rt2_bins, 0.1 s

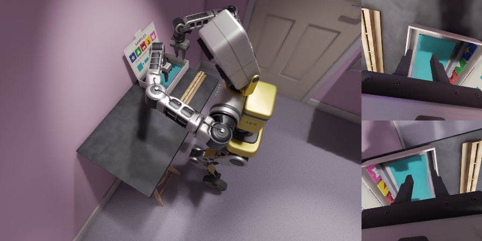R 431 -307 116, 0 0 -100, -99 12 0, 38. L 457 -100 117, 1 0 -100, 99 -13 1, 38. Base. Camera 49 540 933, 22 -44 -87, -93 -38 -4

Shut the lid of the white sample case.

0 128 128 128 128 128 128 168 128 128 128 128 128 128 166 128 128 128
